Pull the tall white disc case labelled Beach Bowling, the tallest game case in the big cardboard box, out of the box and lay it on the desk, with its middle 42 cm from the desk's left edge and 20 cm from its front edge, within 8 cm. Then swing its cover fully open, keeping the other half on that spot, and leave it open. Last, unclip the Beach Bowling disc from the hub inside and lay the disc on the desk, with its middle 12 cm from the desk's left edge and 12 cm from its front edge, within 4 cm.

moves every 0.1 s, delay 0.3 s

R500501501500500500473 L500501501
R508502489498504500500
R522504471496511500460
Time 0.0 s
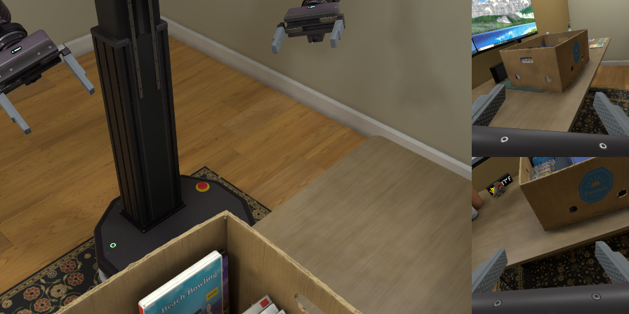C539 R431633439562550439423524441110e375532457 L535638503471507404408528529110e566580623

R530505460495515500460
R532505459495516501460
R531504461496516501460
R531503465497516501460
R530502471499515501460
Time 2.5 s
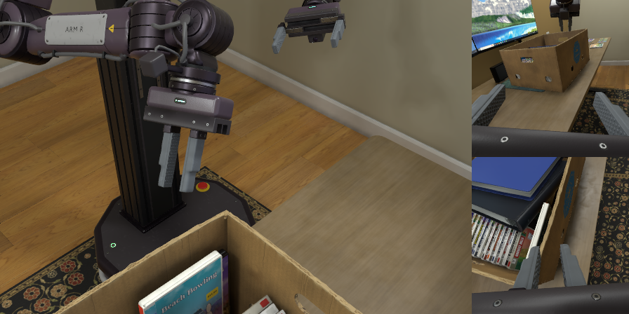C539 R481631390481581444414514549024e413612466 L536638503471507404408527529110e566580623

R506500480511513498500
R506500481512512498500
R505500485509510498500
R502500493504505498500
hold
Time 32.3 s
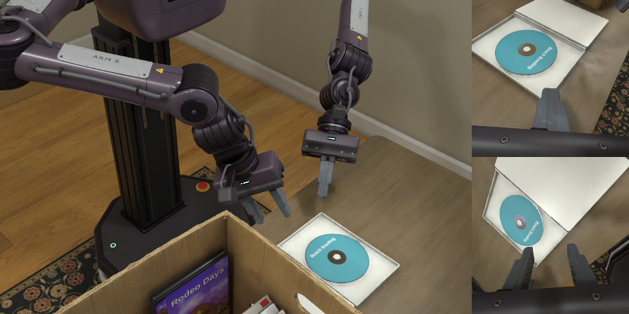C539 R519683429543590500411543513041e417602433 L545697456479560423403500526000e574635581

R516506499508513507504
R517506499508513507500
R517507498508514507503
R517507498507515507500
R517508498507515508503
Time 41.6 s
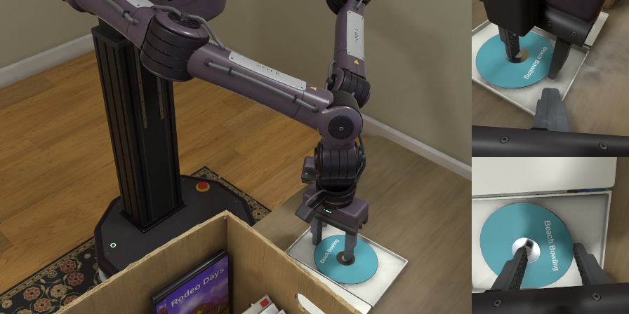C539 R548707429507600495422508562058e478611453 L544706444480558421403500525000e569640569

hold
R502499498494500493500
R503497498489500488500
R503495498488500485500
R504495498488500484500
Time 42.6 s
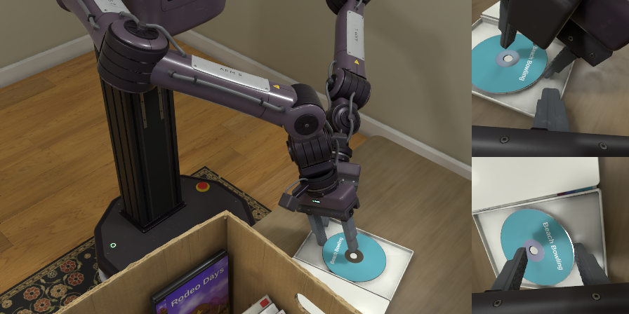C539 R550704429532591474429542556058e462609442 L545706444480558421403501525000e569640569

R500496501493501490500
R501497501494500492500
R500498500496500495500
hold
R500500500
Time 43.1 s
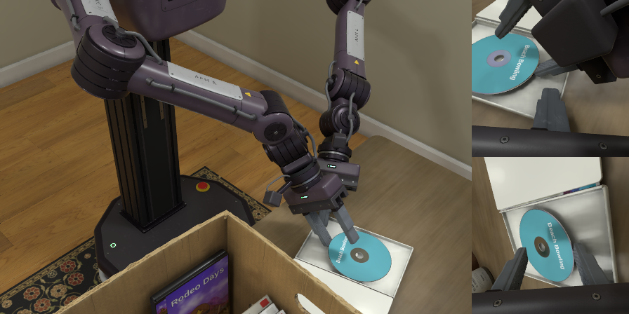C539 R551701429551576459441565548057e453609438 L544706444480558421403500525000e569640569

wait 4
R500501500
hold
hold
R500503501502495503500
R501504503504490506500
R501504502505489507500
R501504503505489508500
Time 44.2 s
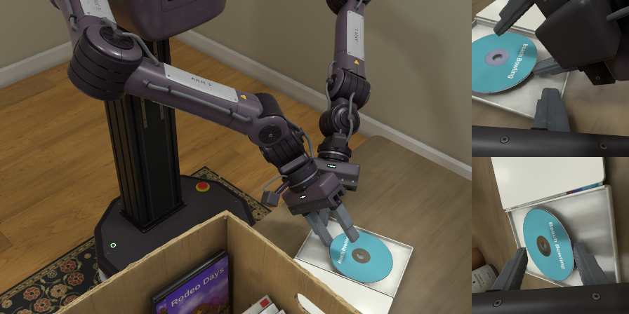C539 R551700429553574458442567546057e452609437 L544706444480558421403500525000e569640569

R500505502507493511500
R500507501508498515500
R501508499509500516500
R503508498508500515500
R506505497505500509500
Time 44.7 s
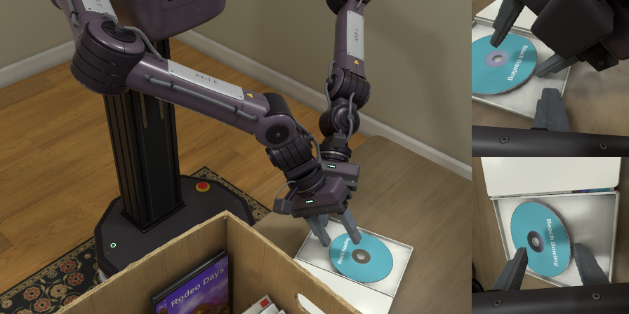C539 R552702430547584474426554540057e454607438 L544706444480559421403500525000e569640569

R510503495
R510502494
R511502493
R509501494
R507503495
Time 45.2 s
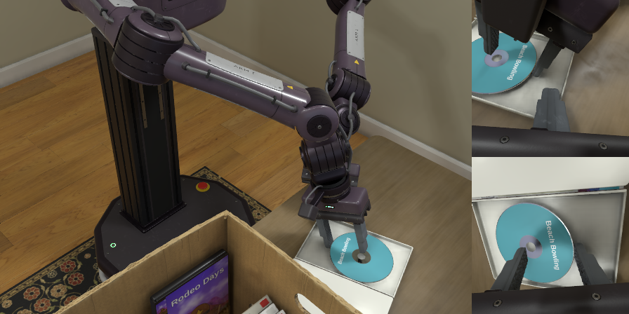C539 R555704428528595485417532545057e469608446 L544706444480558421403500525000e569640569

R504501497
hold
hold
R501501499497500495500e493497494
R501499499495500491500
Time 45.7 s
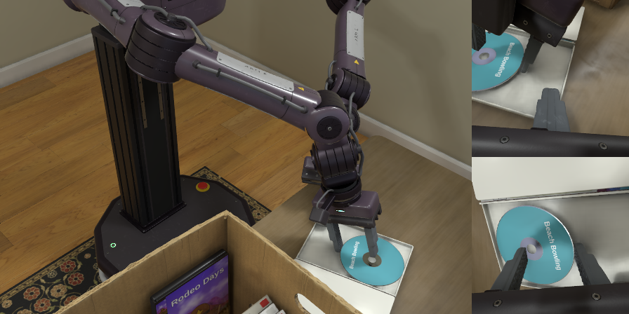C539 R558705426528595485417531545058e472609448 L544706444480558421403500525000e569640569

R500499498494500490500
R500499498494500489500
R501498498493500487500
R501497498492500485500
R501498498492500486500
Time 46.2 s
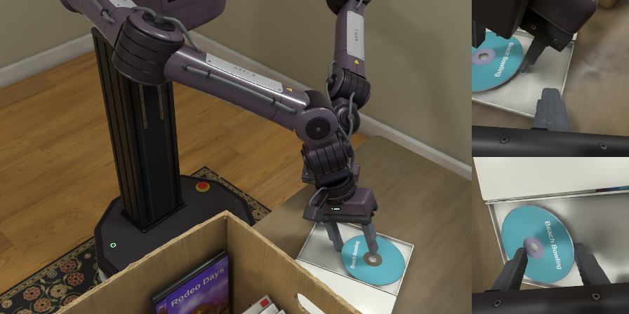C539 R558704427536591480420541543057e466608444 L544706444480559421403501525000e569640569

R502499498494501489500
R502500499
R502501499499500497500
hold
hold
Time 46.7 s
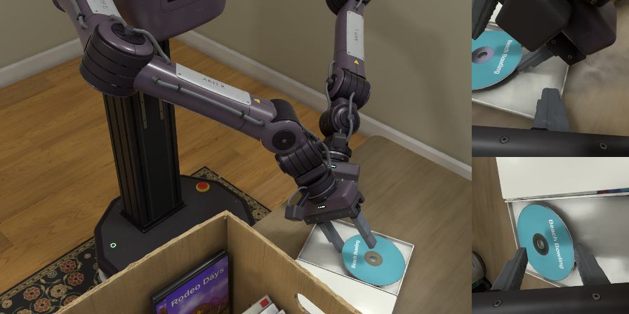C539 R558701426555578470431562537057e456610439 L544706444480559421403501525000e569640569

R504499500498500497500
R508497500497500494485e502499501
R507492500495500491500e498496499
R503486500494500489469e490498496
R500484501494500489500e487499495
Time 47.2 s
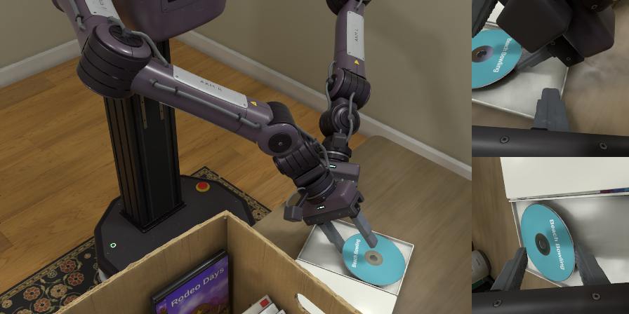C539 R559701426557576468433565536057e455610439 L544706444480558421403501525000e569640569

R499485501495500491461e490496496
R500489500496500493500
R500494500498500495480
hold
R499500500499500499500
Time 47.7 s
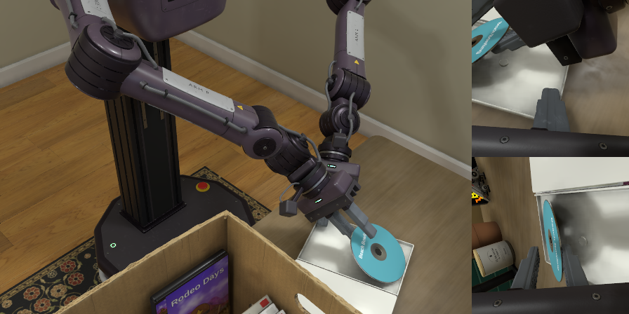C539 R561694426569561462446579529020e451609437 L544706444480558421403500525000e569640569

R498503501
R497504501
R497505502
R498504502
hold
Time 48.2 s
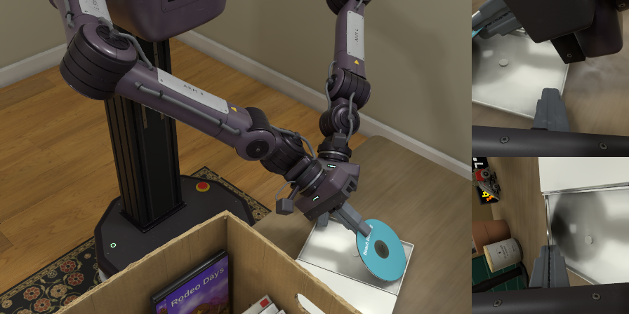C539 R561693426572557460450582527000e450609436 L544706444480558421403500525000e569640569

hold
R499502501
hold
hold
R497494499 L497509504
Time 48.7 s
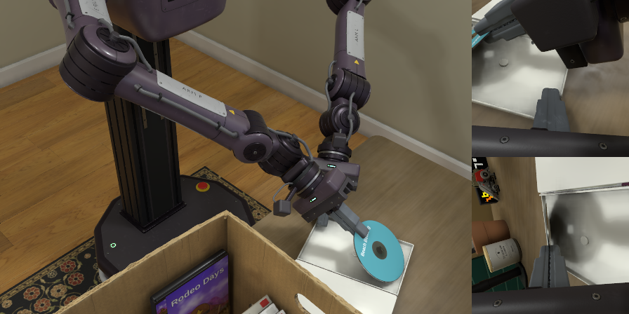C539 R560694427572557460450582527000e449609437 L544706444480558421403500525000e569640569

R495487498 L497508504
R495483496 L496508502
R495484495 L494508500
R496483493 L491507497
R497483491e494487498 L490507495
R497483489 L490507494
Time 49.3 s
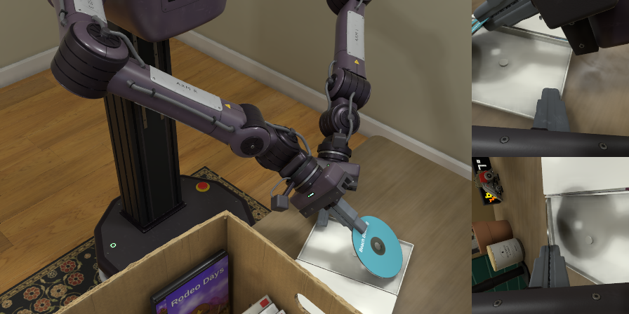C539 R559689426572557460450582527000e446607435 L544706444480559422403500525000e569640569

R498485489 L492507496
R498492494 L494507499
R499497498
hold
hold
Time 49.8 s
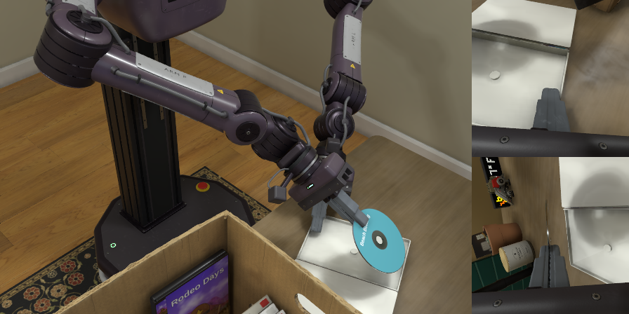C539 R557680421572557460450582527000e442601434 L540706440480559422403500526000e567641565

L501495504
L506484506
L520482507500501500500
L534491511500503500500
L542498513499504500500
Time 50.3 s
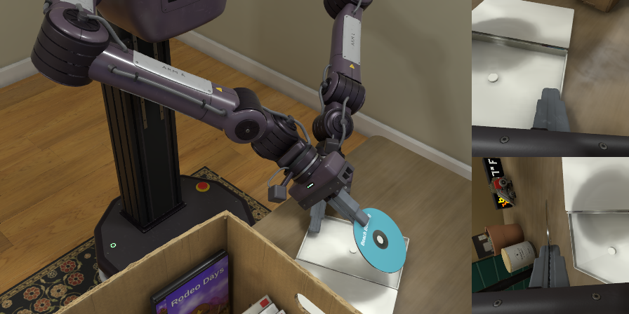C539 R557679420572557460450582527000e441601434 L540706441479560423403500526000e568640565

R500501501 L546500513499504500500
L545502513499504500500
L542503510499504500500
L533508502
L522511493500501500500
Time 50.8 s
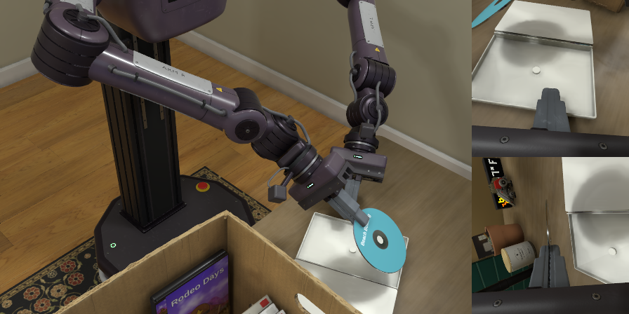C539 R557679420572557460450582527000e441601434 L559701446476560423405500531000e573634571

L513512488
L506510486500500500500
L499506486
L494502486
L492500486
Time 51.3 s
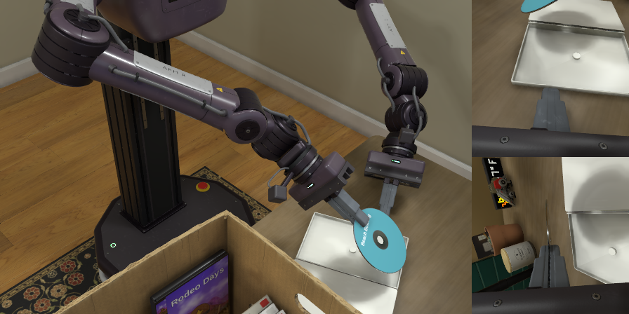C539 R557679420572557460450582527000e441601434 L575705445472559424406500534000e572633565

L491500486
L492501486
L492501486
L495501492
hold
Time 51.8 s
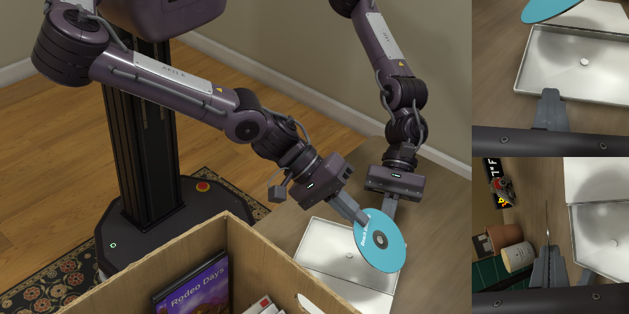C539 R557679420572557460450582527000e441601434 L573706437472559424406500535000e567634556

hold
R504498509 L504486511
R507496516 L509472522
R508495519 L514471535
R509496520 L516477544
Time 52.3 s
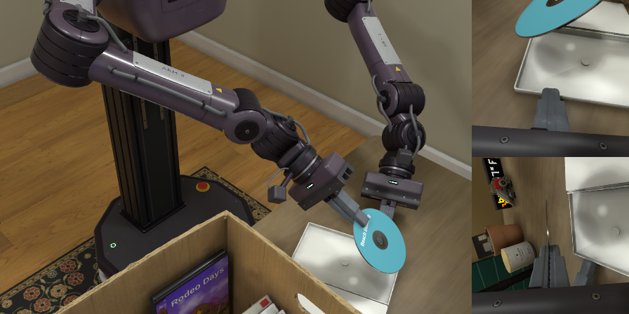C539 R557679420572557460450582527000e441601434 L571706433472559424406500534000e565634552

R511499527500499500500e517499504 L517479546
R514502535e523501505 L517481547
R516504542500498500500e525505508 L517482547500500500500
R516506546500498500500e527508510 L517482547500498500510
R516507547500498500500e528510511 L515484546501496501506
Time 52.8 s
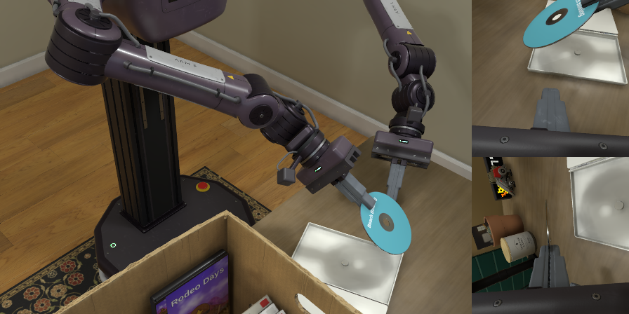C539 R562677430572557461449582527000e447601435 L578693451473559424406500534000e576627574

R517505547500497500500e528509512 L514486545502494501512
R516506547500497500500e528510514 L514487544502491500500
R516506547500498499500e529511518 L512490543503489500522
R516507547500498500500e529512519 L511492543503486500500
R516506545500498500500e527514521 L510493542504484500522
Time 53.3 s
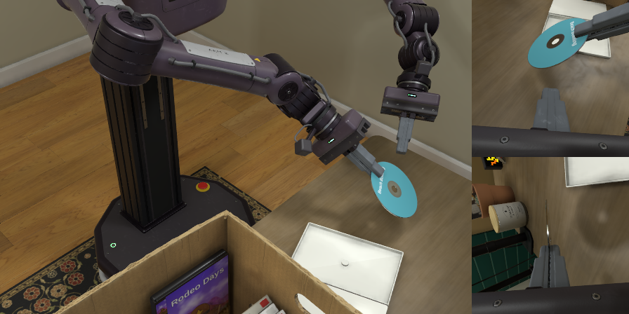C539 R572680455573558464448582525000e461605441 L587683477477560423404499528000e579620600

R512509538500498500500e522512519 L510494543504483500500
R508511527 L510494542504483500510
R504515514500499499500 L509494543504483500500
R500518504 L509494543504483500509
R499518500 L510493543504483500500
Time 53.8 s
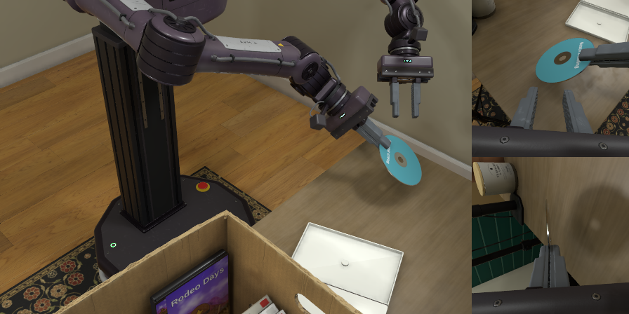C539 R581684480575558467447582523000e476612451 L594678501499565424400499500031e572612623

R498517500 L509494540504485500500
R498511500 L505497525502491500500
R499504500 L501499508501497500500
hold
hold
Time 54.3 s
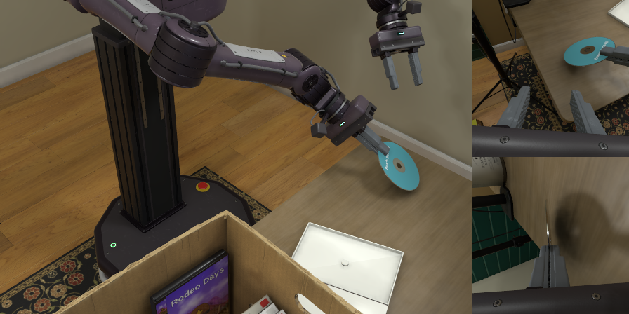C539 R582693483575557467448582522000e479616455 L600674525522570432405500469050e561602639

hold
hold
R498499500 L497500500
L497501499
L498501499
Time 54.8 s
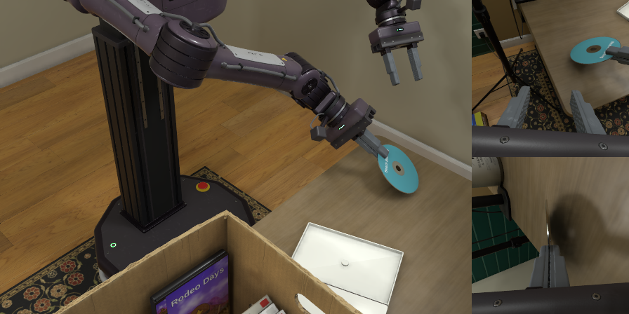C539 R582694483575557467447582523000e479617456 L601674526524571434406500466050e560601640

hold
hold
R499500500500500500516
hold
hold
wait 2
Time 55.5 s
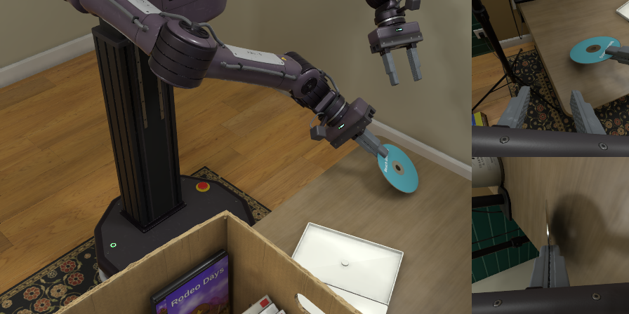C539 R582693483575557467447582522000e479617455 L600674526524571434406500466050e560601640

hold
R497504501
R493511502499500499500
R491517503499500498500
R491519503
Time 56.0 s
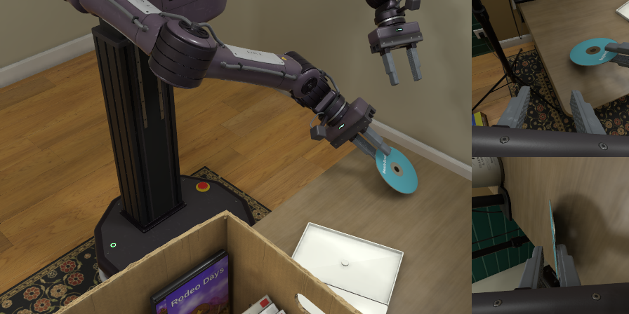C539 R581694483575557467447582523016e479617455 L600674526524571434406500466050e560601640

R493518503501500501500
R494516503501500503500e502504503
R494512502503500506500
R493507502505500512500
R490504503507500516500
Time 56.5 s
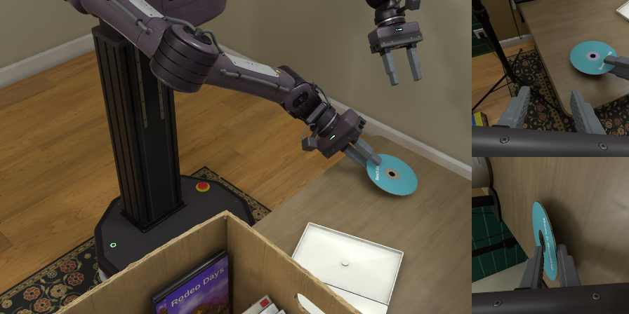C539 R578703485575558467447582523016e480620457 L600674526524571434406500466050e560601640

R487503505507500517500
R484496506506500513500
R481485508503500506500
R479472509501500503516e496489492
R479461509502500505500e499485494
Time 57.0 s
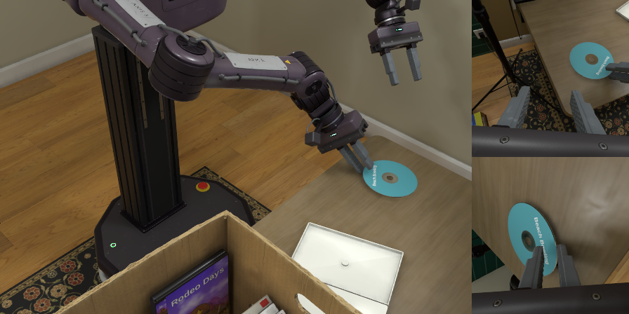C539 R573705487559577474429564530016e478623457 L600674526524571434406500466050e560601640

R480454508503501507534e503483497
R479453508504500509500e507472499
R484462507503500507500e509469502
R492482503e506481503
R497497501
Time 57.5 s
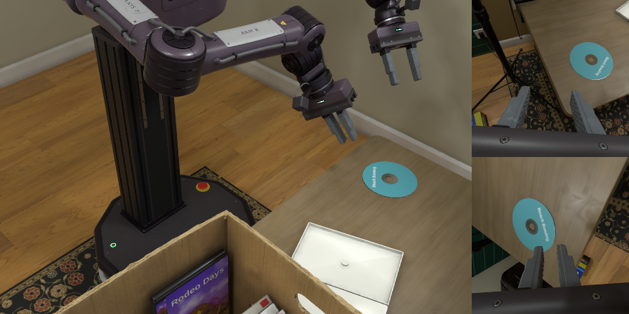C539 R562686492550584479423555533020e476618453 L600674526524571434406500466050e560601640

hold
hold
R499500500
hold
hold
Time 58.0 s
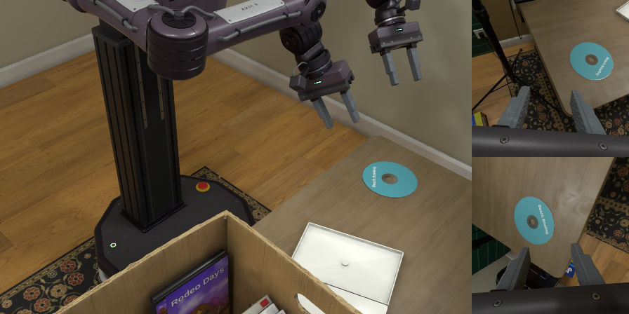C539 R559678493546586480421550534050e477611453 L600674526524571434406500466050e560601640

hold
hold
hold
R499501500
hold
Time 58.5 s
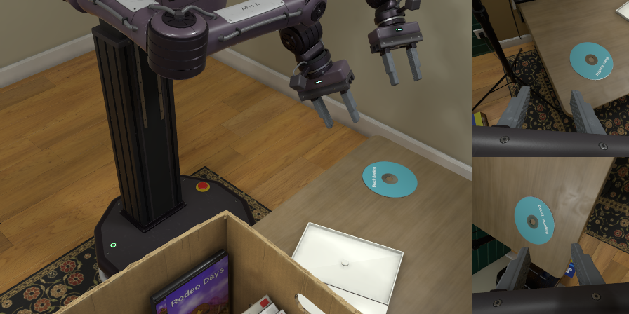C539 R559678493546586480421550534050e477610453 L600674526524571434406500466050e560601640

R499501500
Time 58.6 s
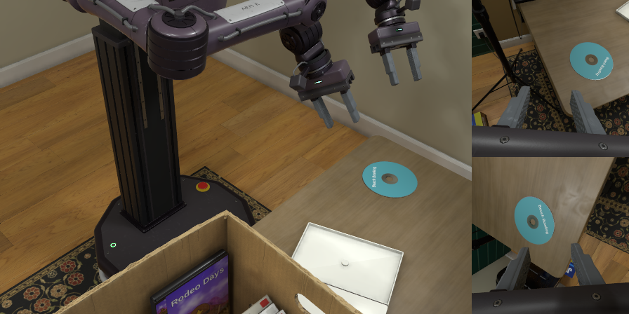C539 R559678493546586480421550534050e477610453 L600674526524571434406500466050e560601640

hold
hold
hold
hold
hold
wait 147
done
